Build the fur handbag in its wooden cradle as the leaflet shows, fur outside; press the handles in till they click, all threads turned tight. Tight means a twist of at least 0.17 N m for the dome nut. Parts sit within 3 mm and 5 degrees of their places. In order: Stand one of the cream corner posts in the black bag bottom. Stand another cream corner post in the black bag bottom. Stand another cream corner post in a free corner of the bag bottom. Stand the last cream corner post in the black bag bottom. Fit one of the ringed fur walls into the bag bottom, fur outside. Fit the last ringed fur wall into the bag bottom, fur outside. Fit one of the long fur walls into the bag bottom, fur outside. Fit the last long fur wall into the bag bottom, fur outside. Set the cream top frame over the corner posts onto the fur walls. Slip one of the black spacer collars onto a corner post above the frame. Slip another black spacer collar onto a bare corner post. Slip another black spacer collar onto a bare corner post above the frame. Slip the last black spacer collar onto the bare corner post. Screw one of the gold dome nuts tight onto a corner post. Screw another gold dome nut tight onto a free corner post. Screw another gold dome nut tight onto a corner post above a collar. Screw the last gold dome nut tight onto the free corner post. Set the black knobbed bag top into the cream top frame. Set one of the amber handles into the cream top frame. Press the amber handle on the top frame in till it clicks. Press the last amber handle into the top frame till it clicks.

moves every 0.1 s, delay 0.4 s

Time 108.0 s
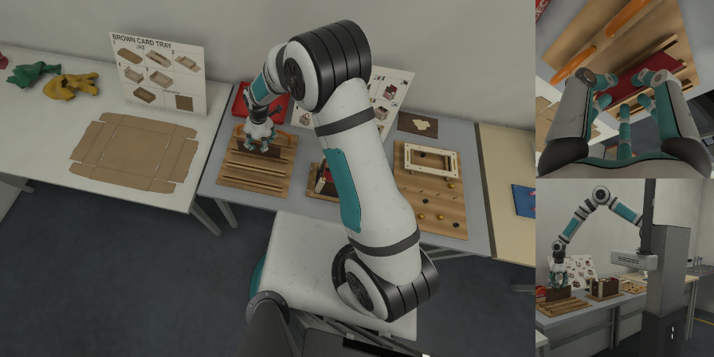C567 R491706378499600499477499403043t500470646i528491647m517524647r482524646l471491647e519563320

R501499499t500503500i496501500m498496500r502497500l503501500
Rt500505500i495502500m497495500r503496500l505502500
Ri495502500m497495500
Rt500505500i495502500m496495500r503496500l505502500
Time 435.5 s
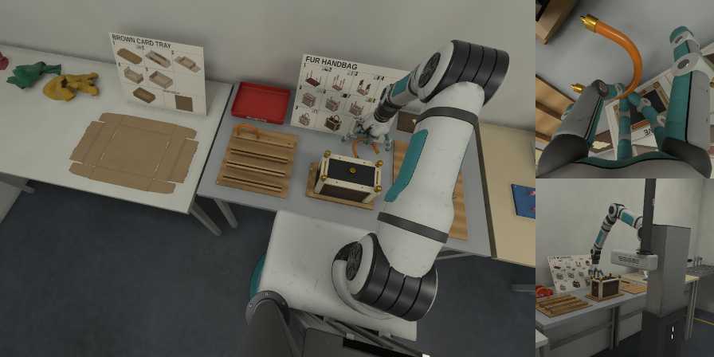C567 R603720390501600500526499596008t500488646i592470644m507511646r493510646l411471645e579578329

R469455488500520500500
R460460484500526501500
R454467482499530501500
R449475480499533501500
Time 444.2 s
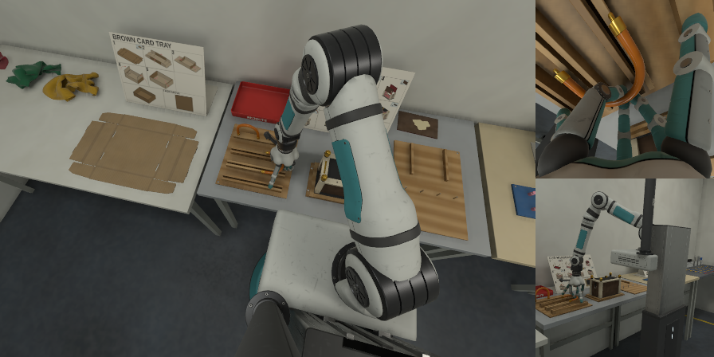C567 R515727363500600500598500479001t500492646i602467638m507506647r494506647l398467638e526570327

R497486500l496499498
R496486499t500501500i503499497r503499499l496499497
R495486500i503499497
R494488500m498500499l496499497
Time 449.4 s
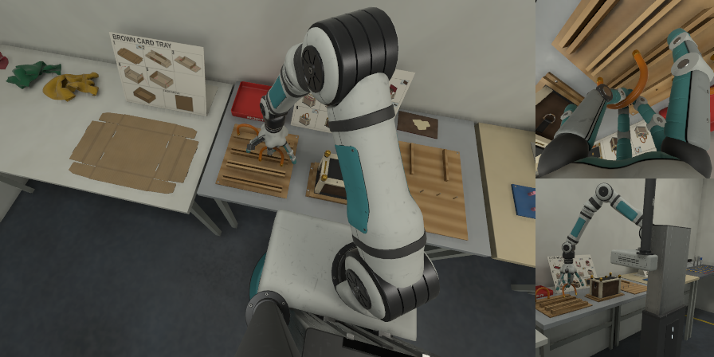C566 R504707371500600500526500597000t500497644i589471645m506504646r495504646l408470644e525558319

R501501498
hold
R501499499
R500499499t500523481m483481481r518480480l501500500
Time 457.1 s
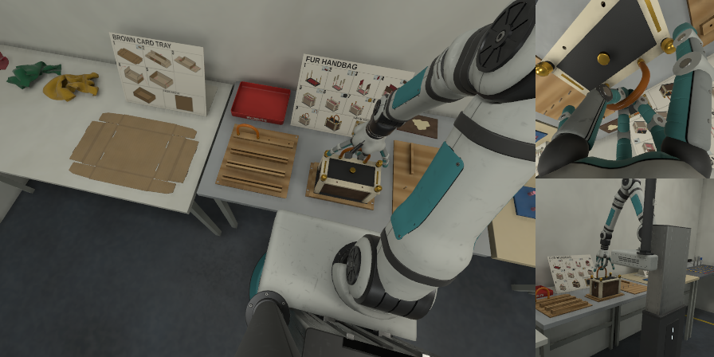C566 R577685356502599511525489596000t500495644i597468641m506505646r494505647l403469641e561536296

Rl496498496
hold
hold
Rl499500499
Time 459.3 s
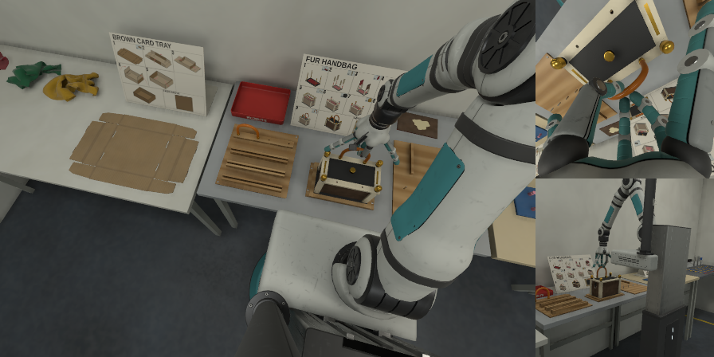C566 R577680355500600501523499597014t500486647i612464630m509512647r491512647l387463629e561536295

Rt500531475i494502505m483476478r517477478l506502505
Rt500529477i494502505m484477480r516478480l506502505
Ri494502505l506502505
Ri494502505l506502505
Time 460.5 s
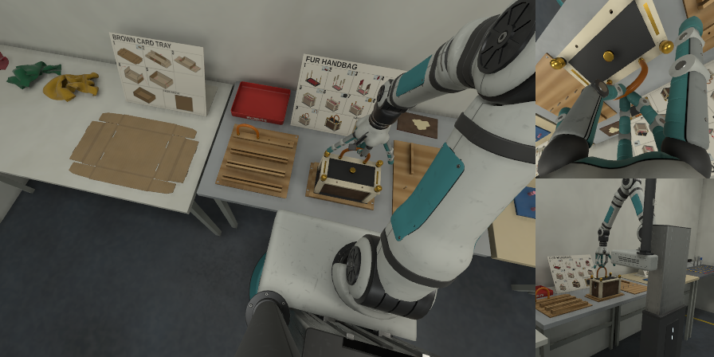C566 R577680355500600501523499597006t500490645i600468640m506510646r494509646l402468640e561536295

R500512498
hold
hold
R500506499
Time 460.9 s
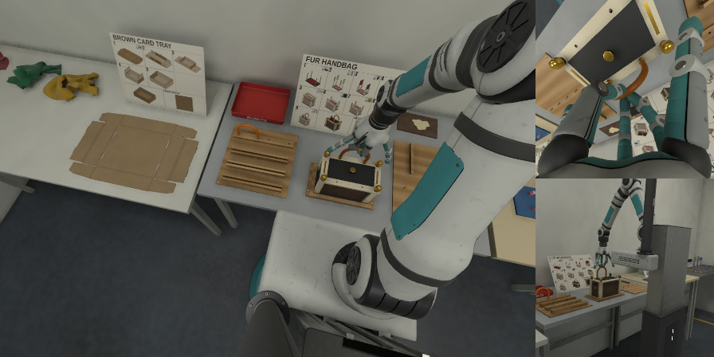C566 R577680356500600501523499597006t500489645i600468640m506510646r494509646l409470644e561536297

R500503499
R500499499
R500496499
hold
hold
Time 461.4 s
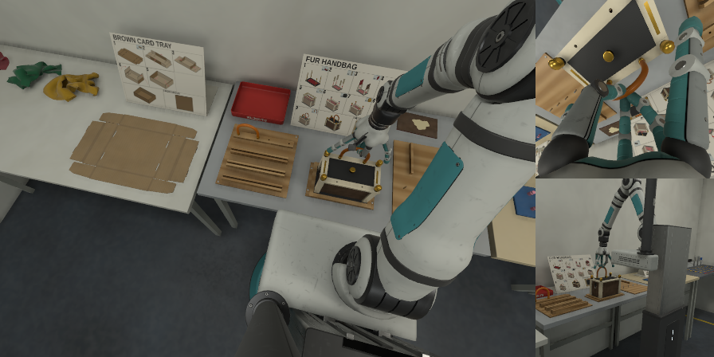C566 R577680356501600501523498597006t500489645i600468640m506510646r494509646l411471645e561536297

Rt500522485m488483486r512483486
R500497498t500508496m496494496r504494496
Rt500499500m501500500r500501500
Rm500501500
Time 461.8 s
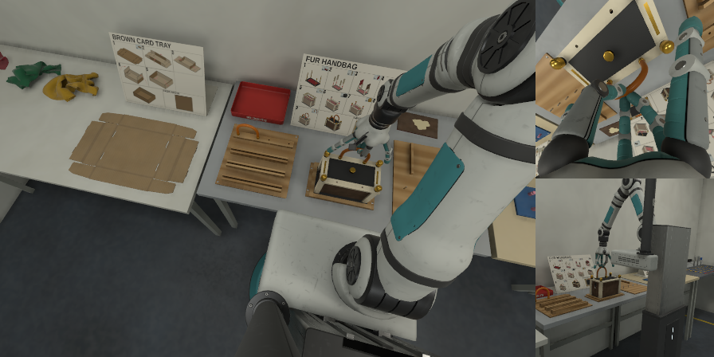C566 R577680355500600501523499597005t500490645i600468640m506509646r494509646l411471645e561536295

Rt500500499m500501500r500501500
Rt500499499m500500499r500500499
Rt500497499m502502499r499502499
R501499499t500493501i504499497m504505500r496505500l492498496
Rt500489501i507498495m507508500r494508500l487496493
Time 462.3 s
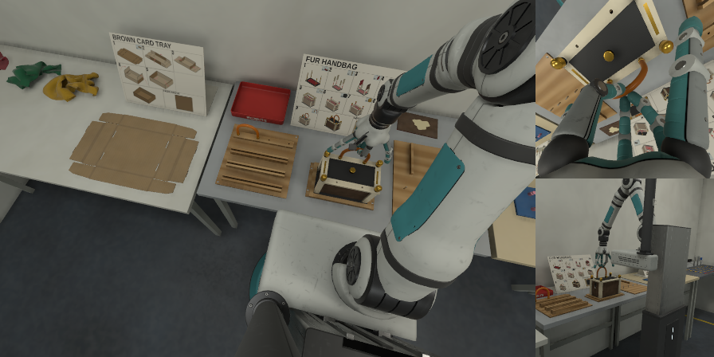C566 R577679355500600501523499597009t500488645i600468640m507511647r493511646l411471645e561536295

Rt500491502m506507501r494508501l487496492
Rt500494501i506498495l487496491
Rl489496492
Ri504498497
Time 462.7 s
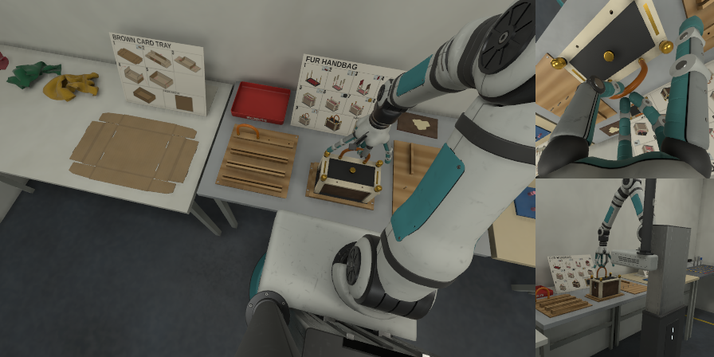C566 R577679355500600501523499597017t500483645i602467639m509514646r491513646l407470643e561536295

Ri504498497m501501500l495498495
Ri504498496
Ri504499496
Ri503499497l498500499
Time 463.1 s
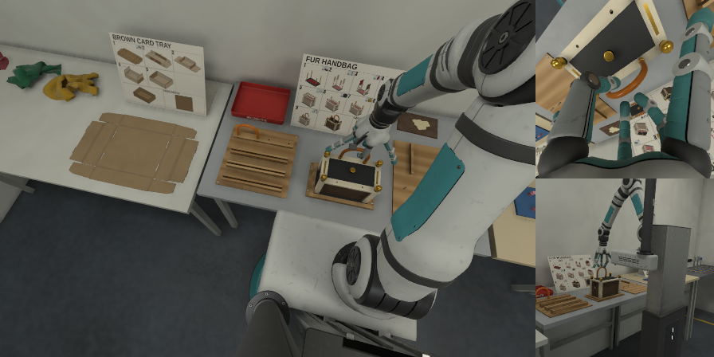C566 R577679355500600501523499597032t500476647i607466635m514519647r486520647l391465633e561536295

hold
R501494499i503499498
R500488499t500498500i504499496m500501500r499501500
R496483500i502499498
R491483503t500499500
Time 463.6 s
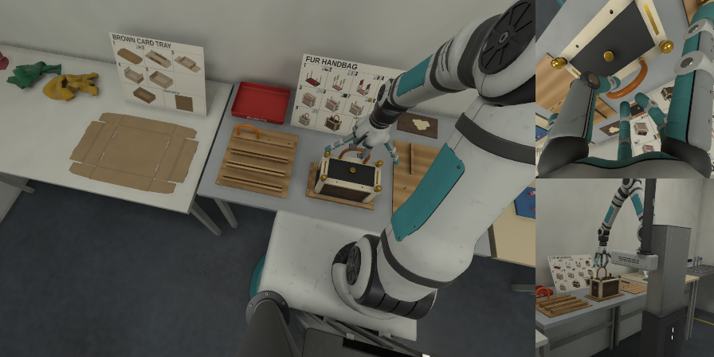C566 R577679355500600501523499597033t500476647i609464632m515520647r486520647l388463629e561536295

R480488509
R468495514
R456501518
R449505521
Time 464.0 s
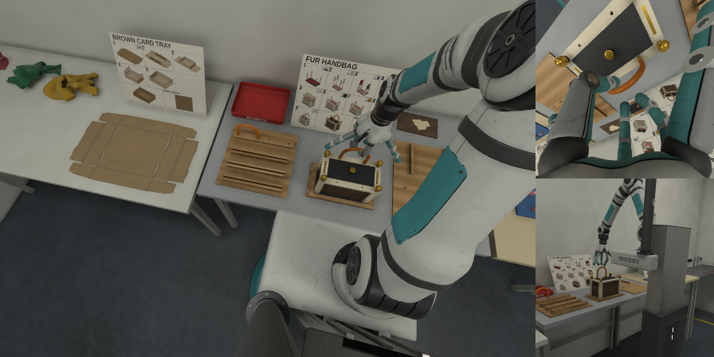C566 R576675356500600501523499597035t500474647i612463629m515521647r485521647l387464629e559534292

R447508523
R447509523
R447510523
R447512523500499501500
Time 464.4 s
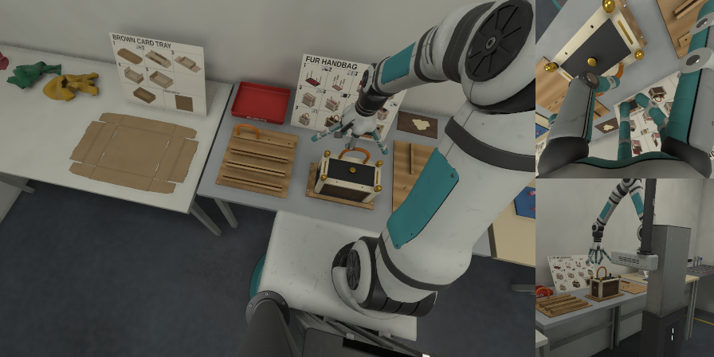C566 R563672362501600501523499597036t500474647i613463629m515521647r485521647l387464629e554534294

R448513523
R448514523
R448515522
R448515522
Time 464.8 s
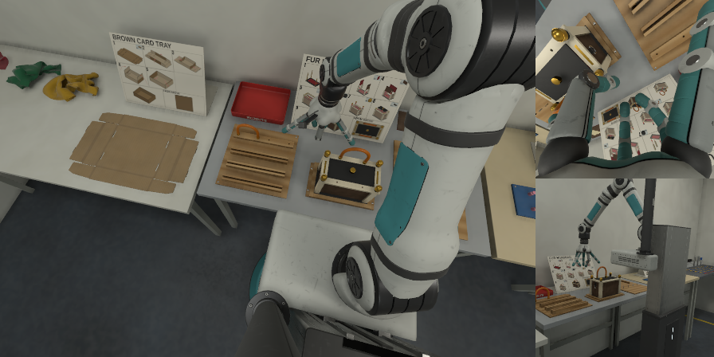C566 R540676373501600500523499597036t500474647i613463629m515521647r485521647l387464629e545539303

R449516522
R449518522
R450520522
R452521521
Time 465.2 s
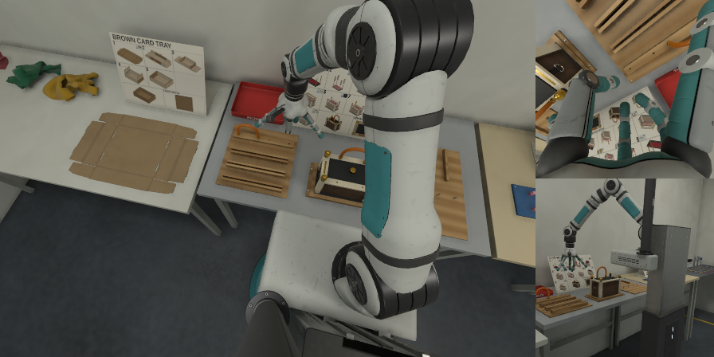C567 R516683384501600500523500597036t500474647i613463629m515521647r485521647l387464629e534549313

R459521517
R468519513
R480515508
R490511504
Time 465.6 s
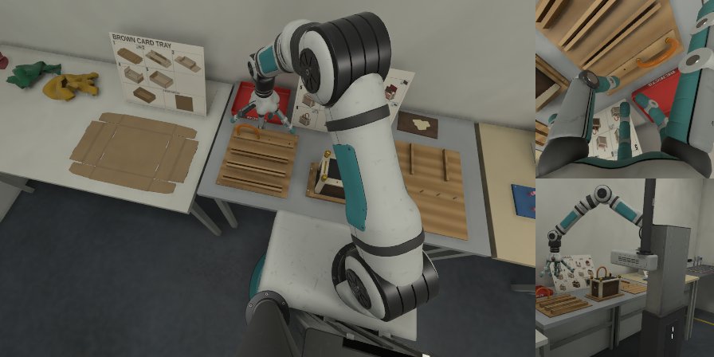C567 R494691394501600500523500597036t500474647i613463629m515521647r485521647l387464629e523563321

R498505501
R501501499
hold
hold
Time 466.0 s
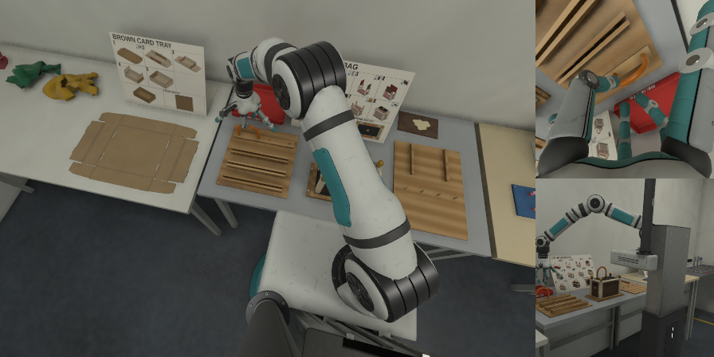C567 R479700401501600500522500597036t500474647i613463629m515521647r485521647l387464629e515577326

R500502500
R500506500
R500511500
R501513500
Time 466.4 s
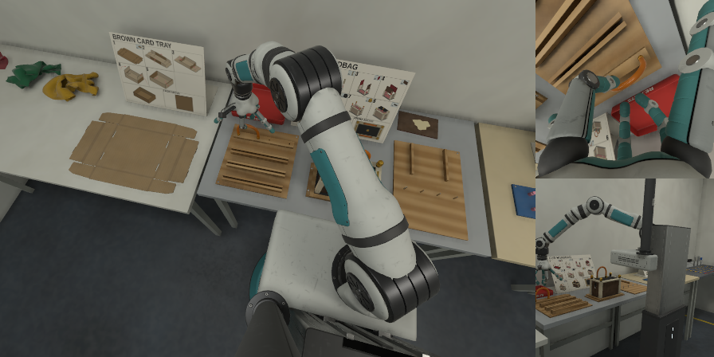C567 R478702401500600500522500597036t500474647i613463629m515521647r485521647l387464629e514578327

R501512499
R501507499
R501503498
hold
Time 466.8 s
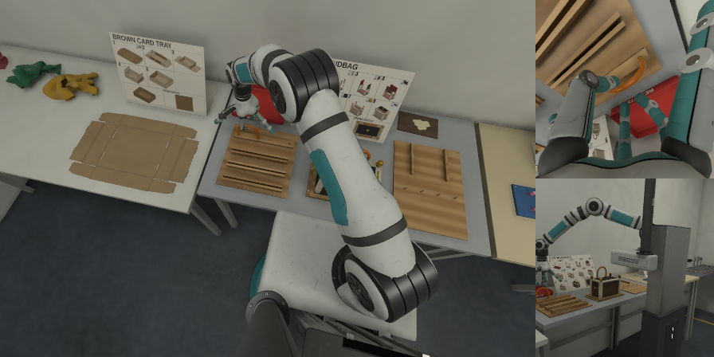C567 R478705402500600500522500597036t500474647i613463629m515521647r485521647l387464629e514581328

hold
Rt500502500m499498500r501498500
Rt500505500m497496500r503496500
Rm497496500r503496500
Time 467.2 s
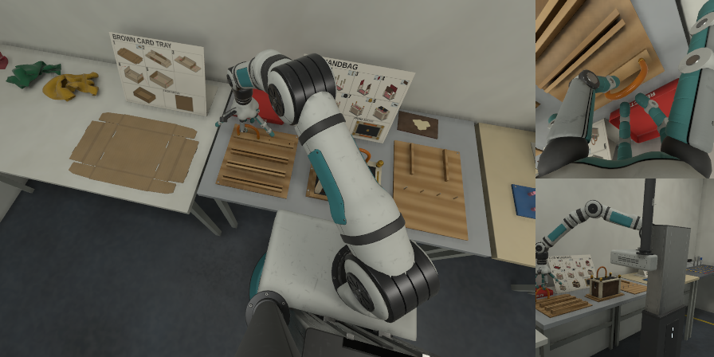C567 R478709402500600500522500597036t500474647i613463629m515521647r485521647l387464629e514583329

Rt500505500m497496500r503496500
Rt500505500m497495500r503496500
Rt500505500r503496500
Rt500505500m497495500r503495500
Rt500505500m497495500r503495500
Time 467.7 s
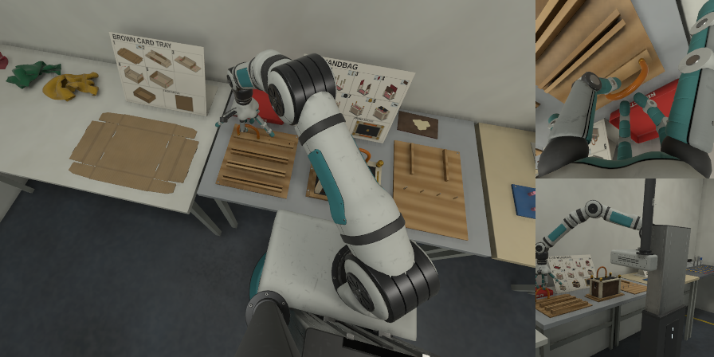C567 R478709402500600500522500597029t500478647i613463629m513518647r487518647l387464629e514583329

Rt500505500m496495500r503495500
Rt500505500m496495500r504495500
Rt500501499m498498499r501498499
Rt500513492i499501501m493490492r507490492l502500501
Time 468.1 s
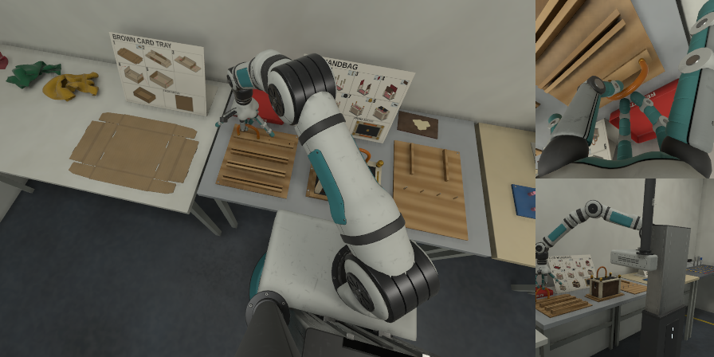C567 R478709402500600500522500597017t500484647i613463629m510514647r490514647l387464629e514583329

Rt500524482i496502504m487481483r513482484l504501504
Rt500531475i494502506m483476478r517477479l506502505
Rt500530476i494502505m485477480r515478481l506502505
Rt500529477i494502505l506502505
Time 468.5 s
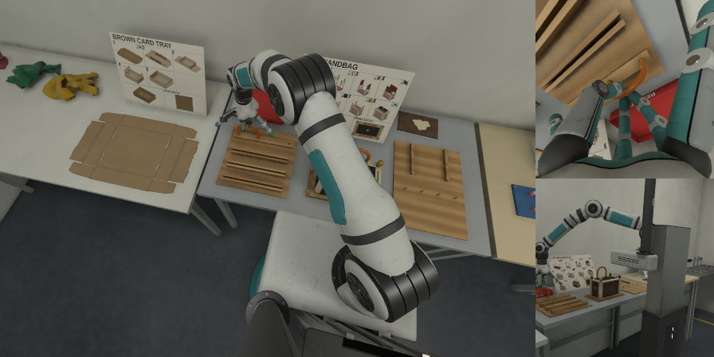C567 R478709402500600500522500597011t500486648i613463629m508511648r492511648l387464629e514583329

Rt500528478i494502505l506502505
Ri494502505l506502504
Rl506502504
R501497499l506502504
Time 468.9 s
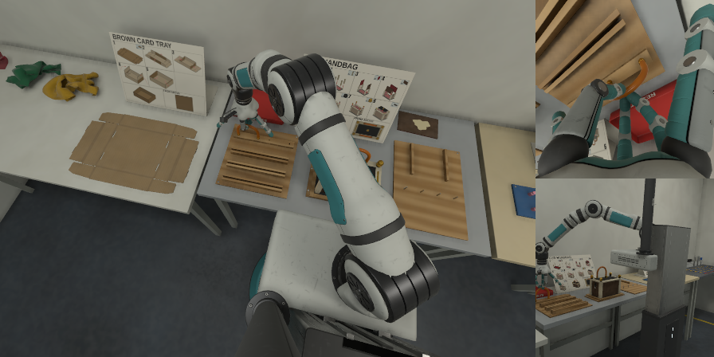C567 R478709402500600500522500597006t500489645i607465634m506510646r494509646l393465634e514583329

R501492499l507502504
R501487498
R504480496
R509474493r514478481l503501502
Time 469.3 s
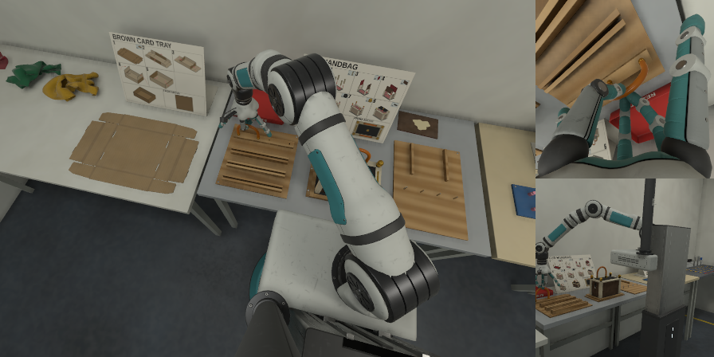C567 R478709402500600500522500597006t500489645i601467639m506509646r494509646l400468640e514583329

R520471485
R530471477
R538471471
R542472468499500500500m487476480l499500499
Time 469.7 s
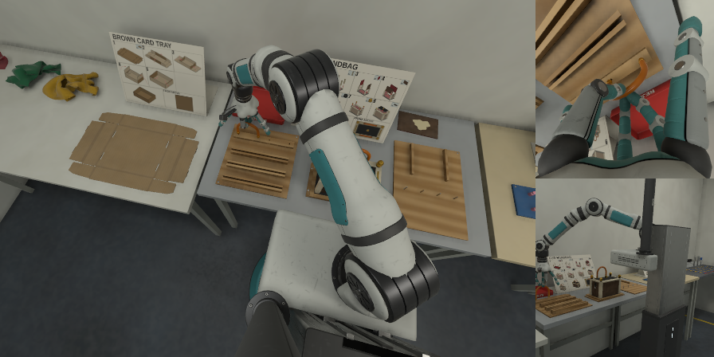C567 R479704401500600500522500597006t500489645i600468640m506509646r494509646l407470643e514579327

R545473467
R545475466
R545477466r513477481l502500500
R546478466
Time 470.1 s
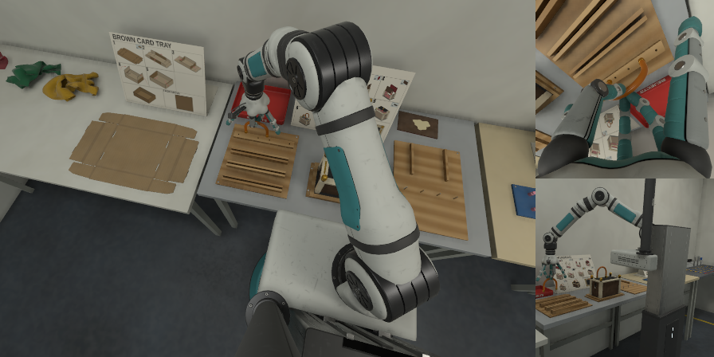C567 R490692393500600501522499597006t500489645i600468640m506509646r494509646l408470645e521563320

R547478465l503501501
R547479465
R547481465
R548483465
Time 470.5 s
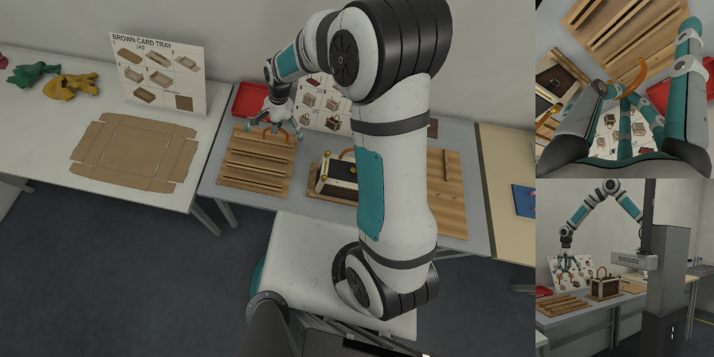C566 R509681378500600500522500597006t500489645i600468640m506509646r494509646l408470644e532546309

R548484465
R548486465
R549488464500501499500
R549491464m487476480r512477482
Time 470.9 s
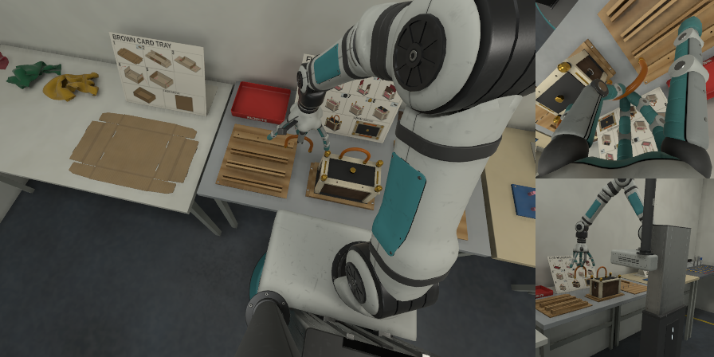C566 R529673363499600500522500597006t500489645i600468640m506509646r494509646l411471645e542535295

R548497465
R545503467
R536512474
R525519482
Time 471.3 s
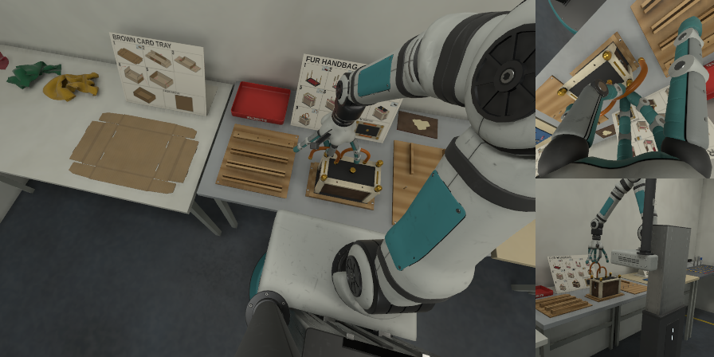C566 R550667348499600501523499597006t500489645i600468640m506509646r494509646l411471645e550528279

R514519491
R506514497m488475480r511477481
R502507499
hold
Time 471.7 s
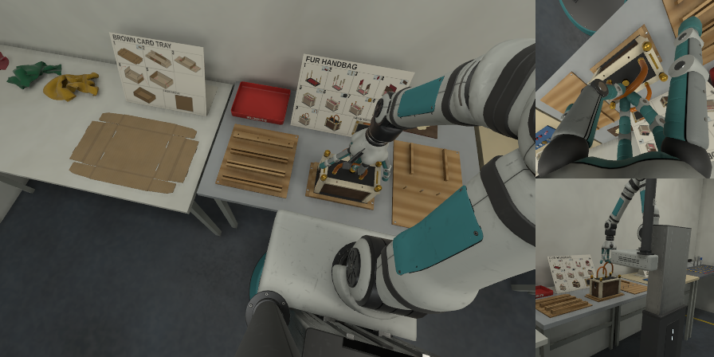C566 R567668334499600501523499597006t500489645i600468640m506509646r494509646l411471645e553526272

hold
R500502499500501500500
R500504499
R500504499501501499500
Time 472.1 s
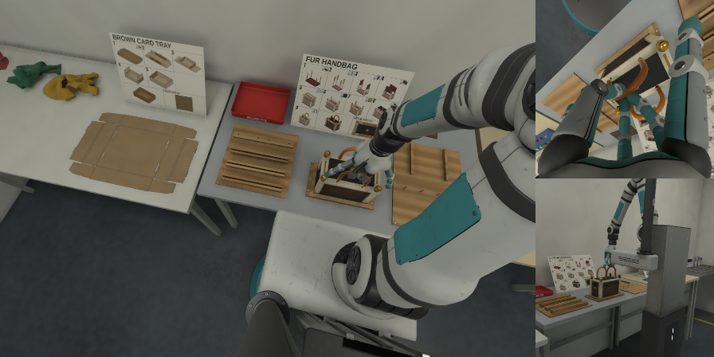C566 R571675331500600500523500597006t500489645i600468640m506509646r494509646l411471645e556528276

R500504499
hold
hold
Rm489475480r510476482
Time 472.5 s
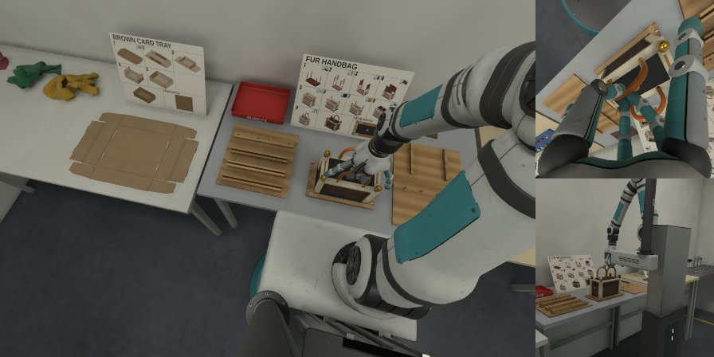C566 R571676331500600500524500597006t500489645i600468640m506509646r494509645l411471645e556528278

hold
R501500499
R501502500500501499500
R501504500
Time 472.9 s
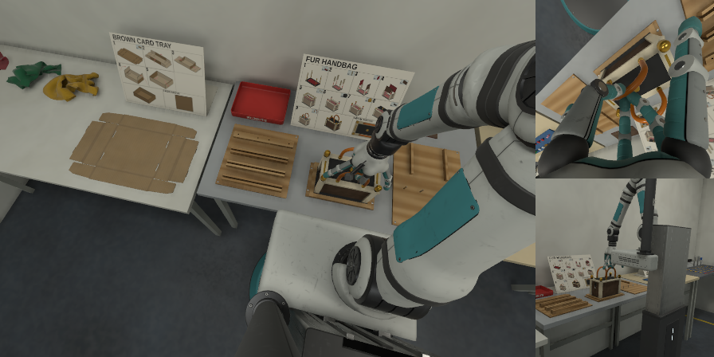C566 R571677331501600501525499597006t500489645i600468640m506509646r494509645l411471645e556528279

R501505500
R501505499
hold
hold
hold
